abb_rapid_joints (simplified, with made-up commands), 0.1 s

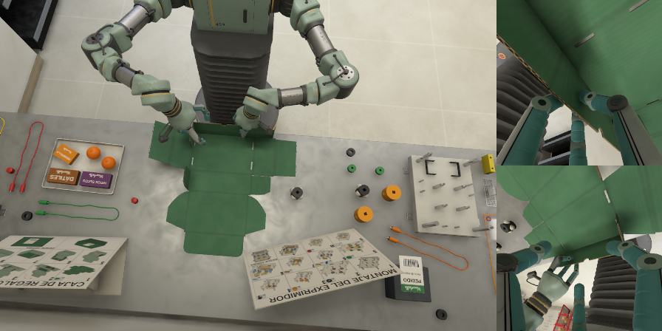R joints 100 29 -81 85 141 -105 -118, 543 -75 206, 0 35 -94, -87 -46 -18, 85, tips 0 -51 146, 44 25 147, -44 25 147. L joints 90 32 -91 109 120 -92 -77, 459 66 58, 0 -21 -98, 100 -3 0, 0, tips 0 7 145, 5 -6 144, -5 -6 146. Torso joints 329. Base. Camera 952 102 1149, -30 0 -95, -7 100 2
T_ROB_R: MoveAbsJ [100.3,28.8,-81.3,84.6,141.4,-105.0,-118.2], v10, fine, tool0;
T_ROB_R: g_MoveTo 85.3;
T_ROB_R: Set_thumb [0.0,-51.1,146.3];
T_ROB_R: Set_index [43.6,25.0,146.5];
T_ROB_R: Set_middle [-43.8,25.3,146.6];
T_ROB_L: MoveAbsJ [90.4,31.5,-91.1,109.3,120.0,-92.0,-76.7], v10, fine, tool0;
T_ROB_L: g_MoveTo 0.0;
T_ROB_L: Set_thumb [0.0,7.0,145.5];
T_ROB_L: Set_index [5.1,-6.1,144.3];
T_ROB_L: Set_middle [-5.1,-6.0,145.7];
Set_torso [329.3];
Set_base [0.0,0.0,0.0];

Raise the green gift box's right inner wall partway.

T_ROB_R: MoveAbsJ [100.6,31.4,-85.1,95.7,136.6,-99.4,-104.2], v500, fine, tool0;
T_ROB_R: g_MoveTo 61.7;
T_ROB_R: Set_thumb [0.0,-38.5,146.3];
T_ROB_R: Set_index [32.7,19.1,146.5];
T_ROB_R: Set_middle [-33.3,19.1,146.6];
T_ROB_L: MoveAbsJ [89.8,31.5,-91.3,108.9,119.6,-92.0,-77.0], v40, fine, tool0;
T_ROB_L: g_MoveTo 17.6;
T_ROB_L: Set_thumb [0.0,-12.3,133.7];
T_ROB_L: Set_index [-15.1,8.9,128.1];
T_ROB_L: Set_middle [18.0,10.0,126.4];
Set_base [0.0,-0.1,0.0];
